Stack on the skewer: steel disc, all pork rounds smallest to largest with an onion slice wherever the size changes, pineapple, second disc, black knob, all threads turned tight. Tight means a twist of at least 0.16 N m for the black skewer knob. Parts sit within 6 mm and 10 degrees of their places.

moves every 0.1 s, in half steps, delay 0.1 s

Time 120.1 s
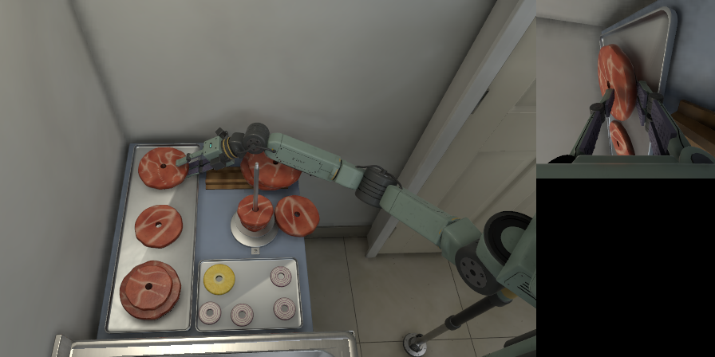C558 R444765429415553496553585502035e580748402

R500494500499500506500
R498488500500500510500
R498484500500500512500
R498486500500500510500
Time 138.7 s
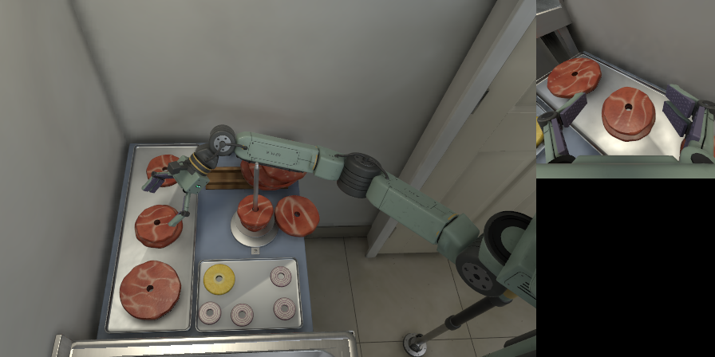C558 R435742382432556452445505583107e565724401

R521428488476524487460e522482521
R521432486474524489460
R522434484474524487460
R520434480474524487460
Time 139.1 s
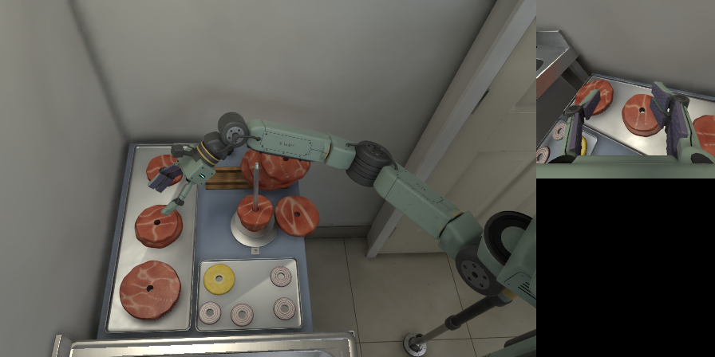C558 R439728379429554455461523589075e569721404

R522434474476526487500
R523440466476526487500
R523448458474524487500
R522458451474524487500
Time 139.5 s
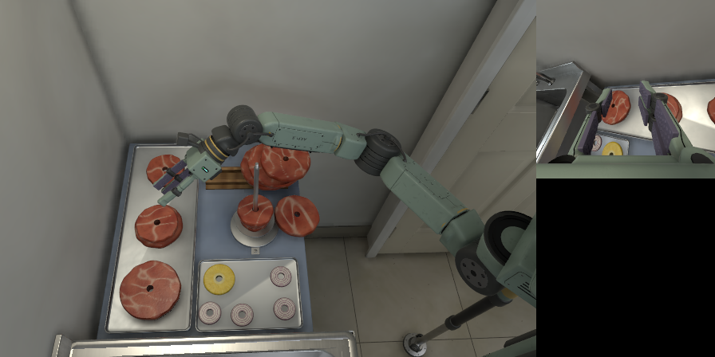C558 R445712372425553460484545588035e574712408

R523472447476526487500
R522488443476526487500
R522508441476526487500
R522524443476526487500
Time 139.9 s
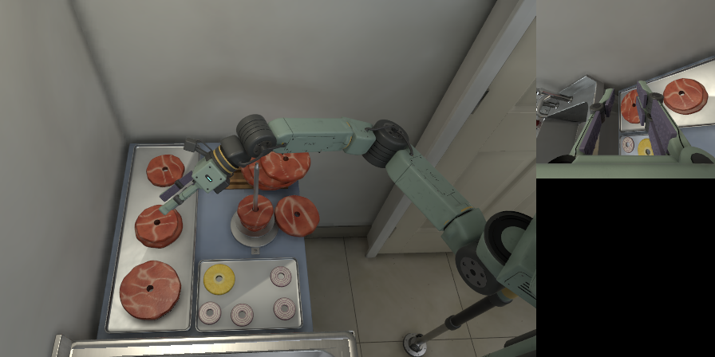C558 R450707360423553465506561579035e577707410

R520540449476524487500
R519552455474524489500
R518564463474526489500
R516570471475526491500
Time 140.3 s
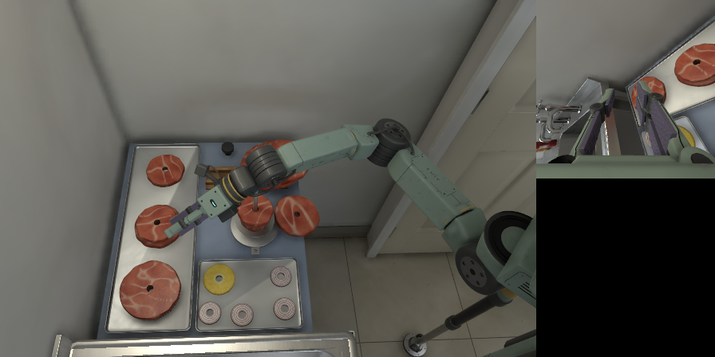C558 R454715350422554469524571566035e577709411

R513572476475526493500
R511578478473526493500
R510580482475526493500
R508584481475526493500
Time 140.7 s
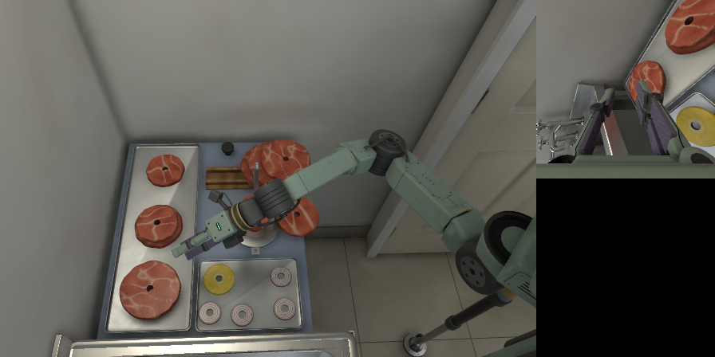C558 R457731345419553475539581544035e578721410

R502588482475526493500
R497588483477524493500
R491578484482520496500
R486562487488514498500e495550473
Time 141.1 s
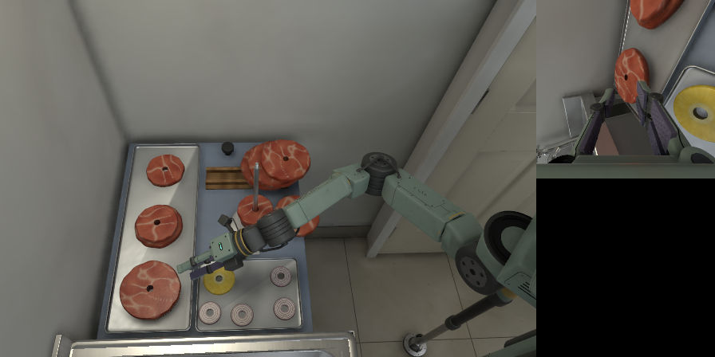C558 R457753340417553481550585517035e578743403

R485544493493508496500e493524482
R487526495496504499500e492512488
R492510498
hold
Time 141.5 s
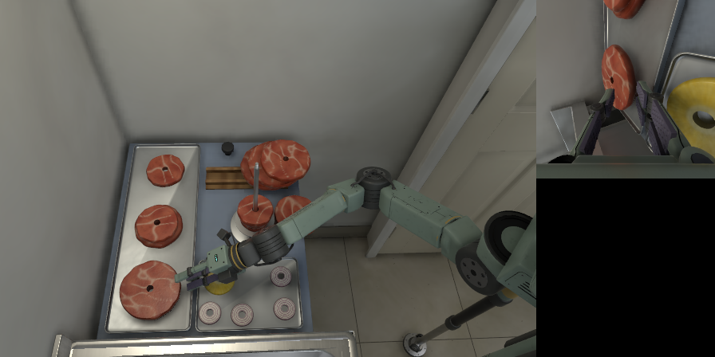C558 R454761339417553483552585510035e577747400

hold
R502500500
hold
hold
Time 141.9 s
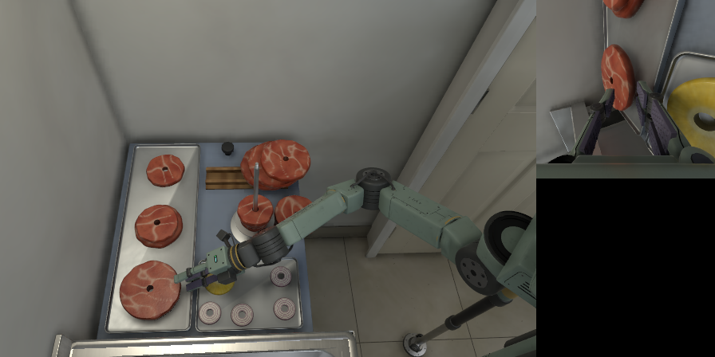C558 R454761339417553483552585510035e577747400

hold
R492508498
R486516497
R480518496
R477514493
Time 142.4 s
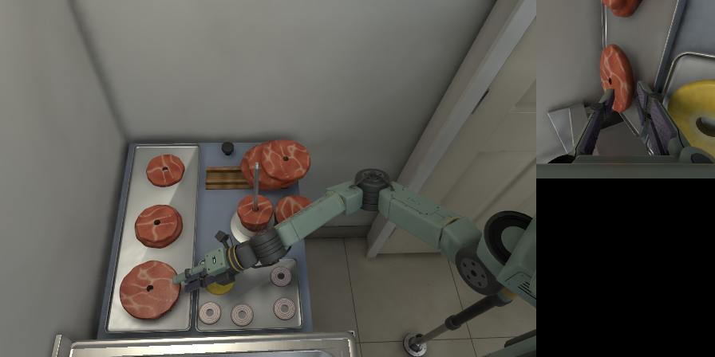C558 R452763338417553483552585510035e576748399

R479510494
R482506496
R490502498
hold
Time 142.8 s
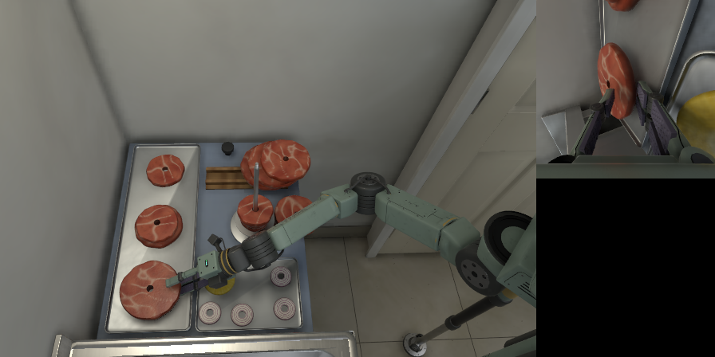C558 R448766337417553483552585511035e573748397

R498496502500500502500
R498492502499500506500
R498488500498500510500
R498486500498500512500
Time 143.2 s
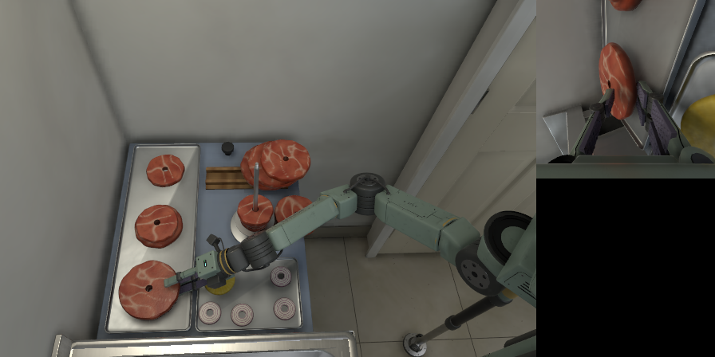C558 R447764337416551483550586510035e574749397

R498486500498500512500
R500490500498500508500
R500496498499500504500
hold
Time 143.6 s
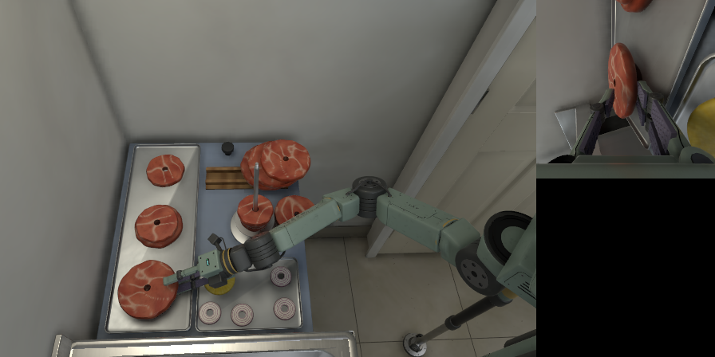C558 R447762337412545482544590509035e576752396

hold
R500500500500500500479
hold
hold
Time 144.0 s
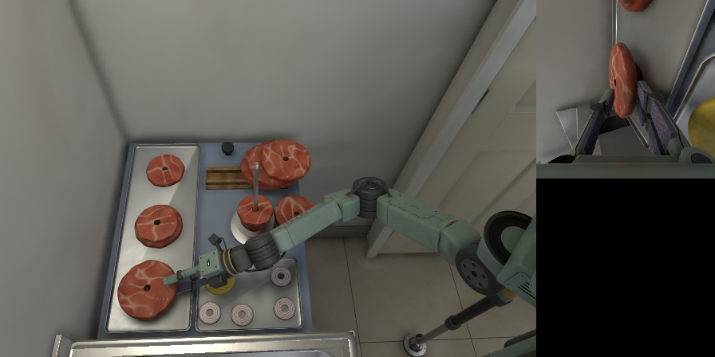C558 R447762337412544482543590509032e576752396

hold
hold
hold
hold
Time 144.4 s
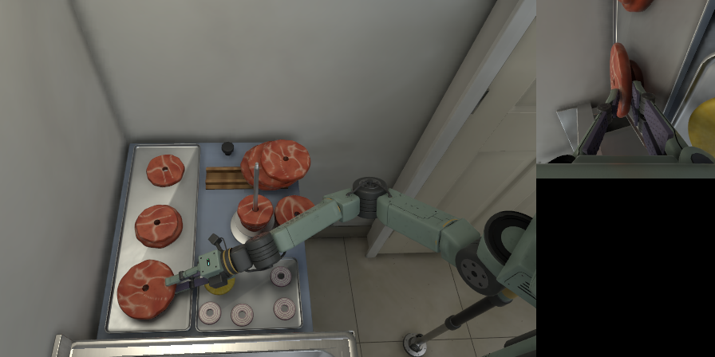C558 R447762337412544482543590509019e576752396

R500502500500500500495
hold
hold
hold
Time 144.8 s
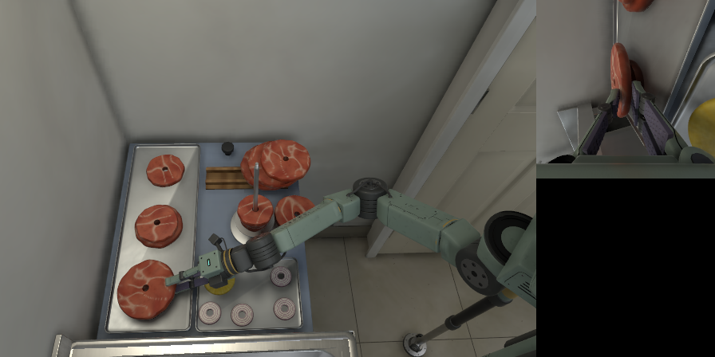C558 R447762337412543482542590509019e576753396

hold
R498492500500500500490e497490505
R498484500500500502500e497490505
R496478499499500504500e498494502
R496474499499500506500e500498500
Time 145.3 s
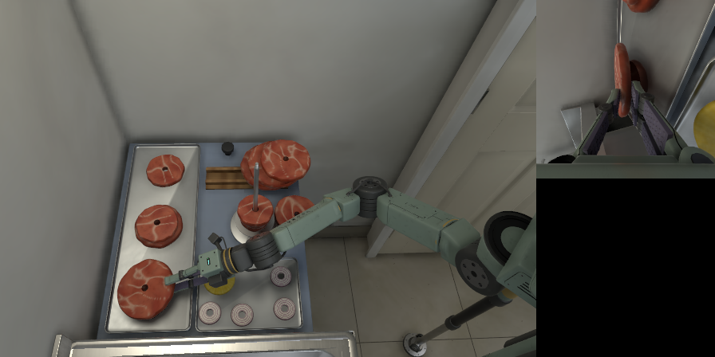C558 R447759337411541482540591508016e576752396

R498468500498500508494e500498502
R498462500498500508500e500498502
R502448502498500508500e499490506
R511438506498502508500e502484511
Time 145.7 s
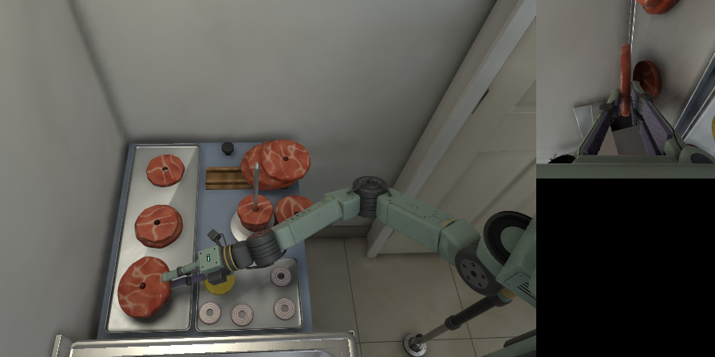C558 R446751337409536482536593507015e575751397

R529428518499508506500e511486516
R545418527499512506500e520486522
R556418534499512506500e525486526
R560420536498512508500e530488524
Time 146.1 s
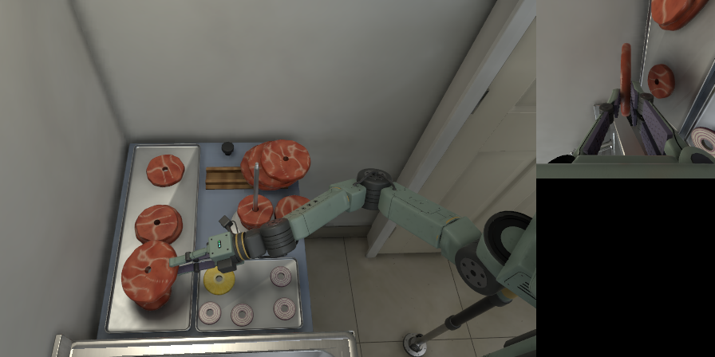C558 R456734343406533489533594504015e579747402

R562422539498512508500e532486525
R561422541499512506500e531482527
R561422543499512506500e529478526
R561418543498510508500e531474527
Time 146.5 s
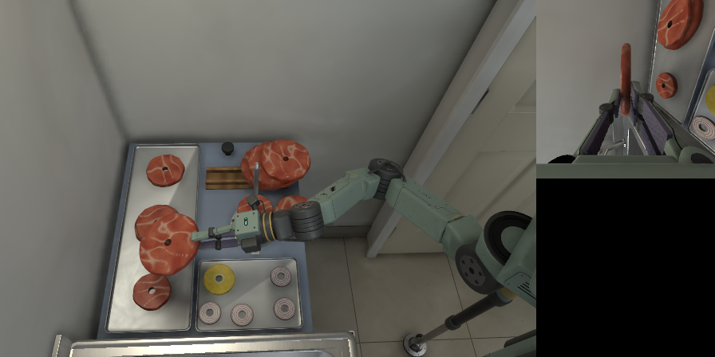C558 R469717351405530497530595500015e586742408

R555418542496508507500e531470527
R552418545496506507500
R551418549496504509500
R551420553496502509500
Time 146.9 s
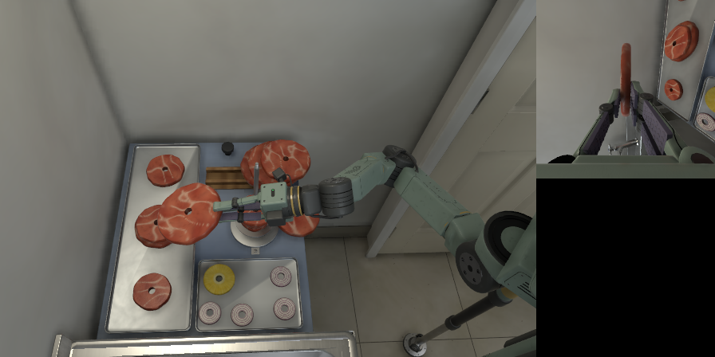C558 R481700361403526501526597497015e593735413

R549424561494502511500e553484523
R550434565493500513500e562494518
R555446572493500513500
R559460581493502515500
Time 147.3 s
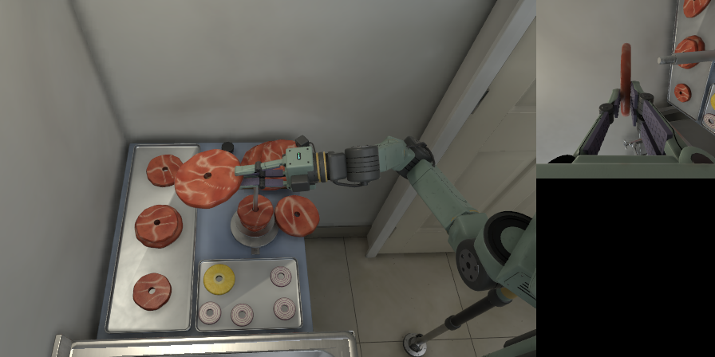C558 R493685375402519500519598492015e606734418

R559478583493502515500
R560492586493502515500e582556486
R561506584495502515500e582564476
R559522581495502513500e575572464
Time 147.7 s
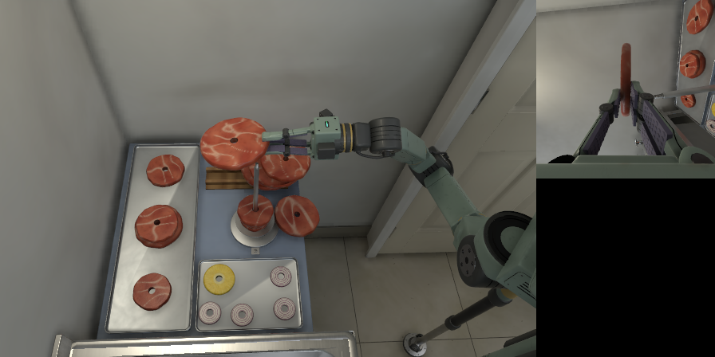C558 R507683394400508500508599487015e624746415

R556538577498502512500e569578453
R554550574500500512500
R552562567500500512500
R551570563502500511500
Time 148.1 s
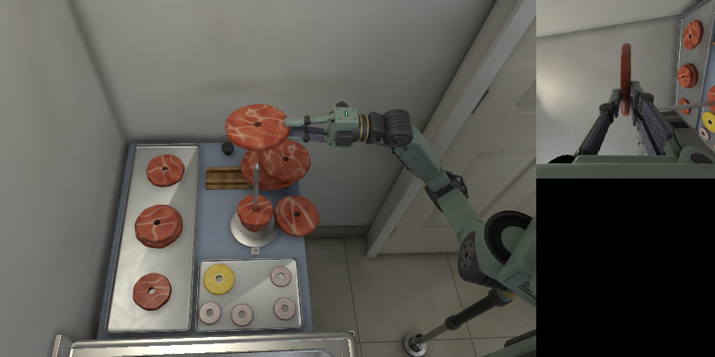C558 R518692408400500500501599486015e635759406

R545576550505502507500
R544582546505504505500
R543586539507506504500
R542590533508506502500
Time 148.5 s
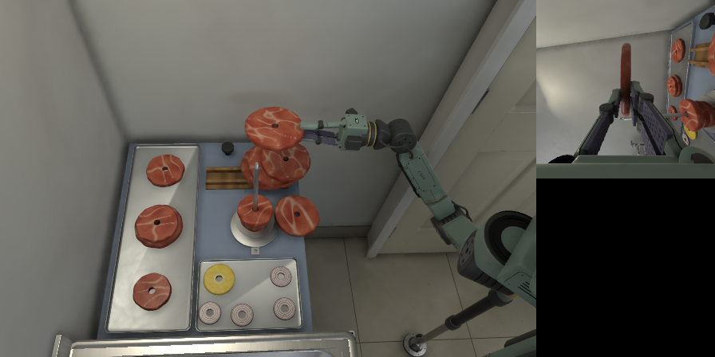C558 R530712420400495502495599490015e643780383

R541592529508508500500
R540594526509508498500
R536596522509510498500e472548405
R533596517508510500500
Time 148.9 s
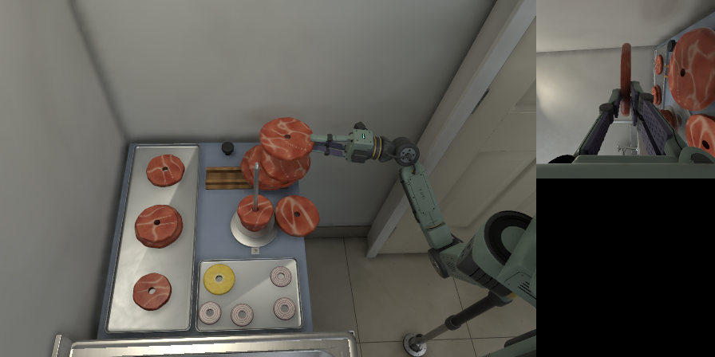C558 R538731426400495508495600496015e641790368

R526588513506508499500
R519578508505504497500
R508552502502502498500
R502528500
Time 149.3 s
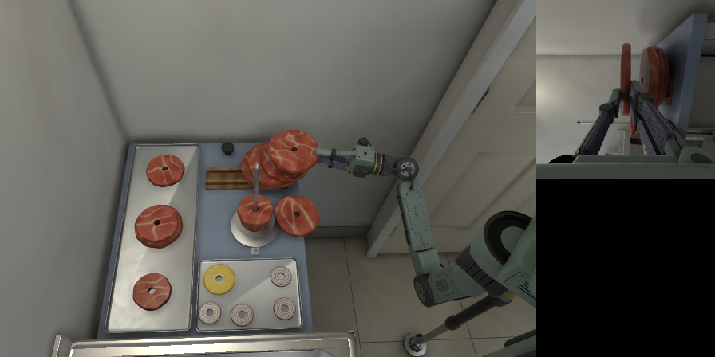C558 R543749428401496513496600500015e629798348

R500512500
hold
hold
hold
hold
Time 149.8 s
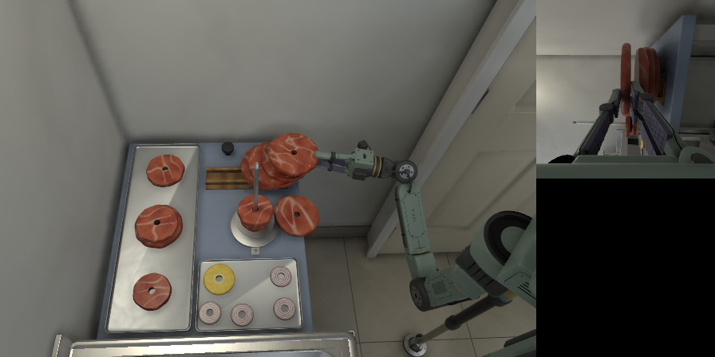C558 R543751428401496513496600500015e625798345

R498504498
R496510497
R496514497
R498514498500500498519
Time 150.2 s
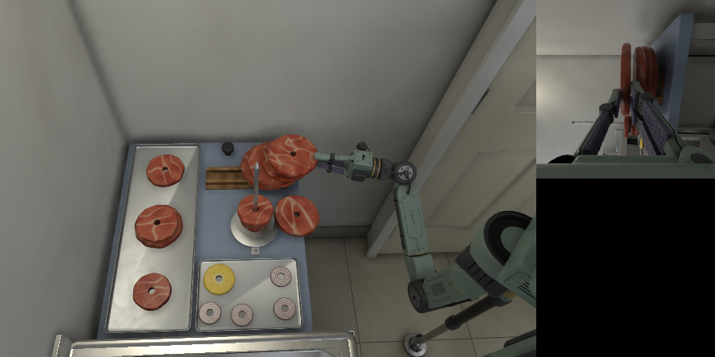C558 R543753428401496513496600500015e623799343

hold
R500502500
hold
hold
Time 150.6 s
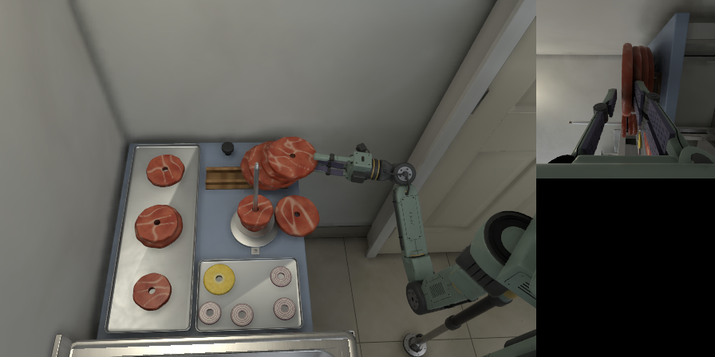C558 R543755428401497513497600500035e622799342

hold
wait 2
R513500498
R527498495
R544486495
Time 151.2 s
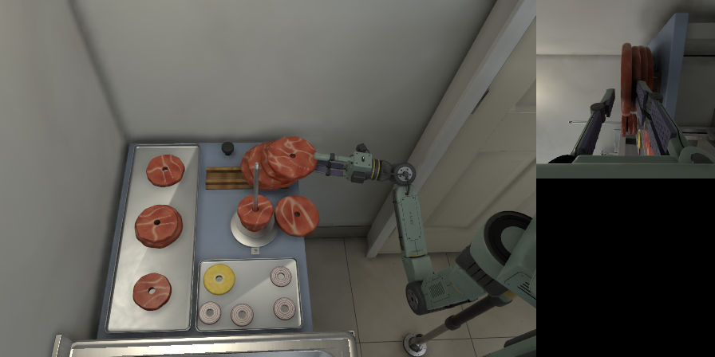C558 R545755428401497513497600500034e621799341

R547472487502498498540
R522454470509492494540
R490442449516486489540
R462442435522484484540e563488553
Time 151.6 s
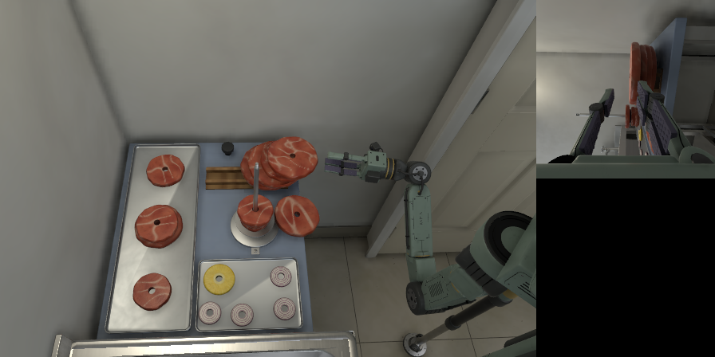C558 R551747423400500510500600505044e626798345

R444448432522482482540
R436454432522482482540
R432458431524482484540
R430462431524482484538
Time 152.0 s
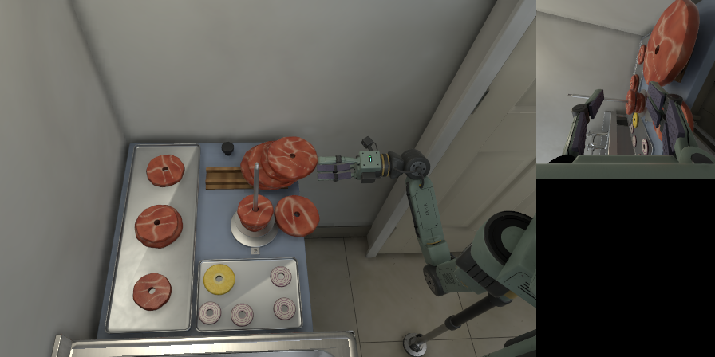C558 R539736408401513498513597522079e640792364

R429466429526484483500
R431472427526484481500
R434478423526484483500
R433484419528486483500
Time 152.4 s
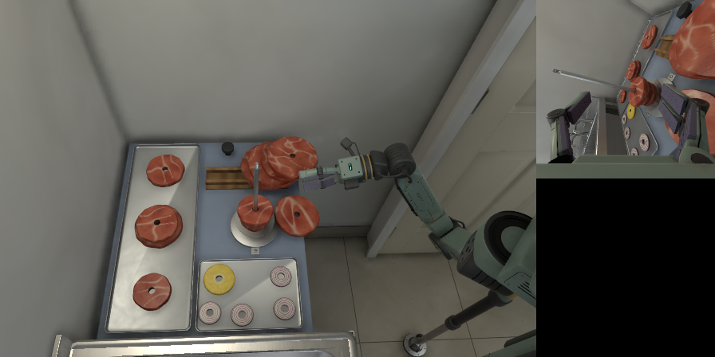C558 R525730394404527490521589540109e641781383

R435492420530486484500
R439500418529488485500
R441506417531488490500
R439512416532488492500
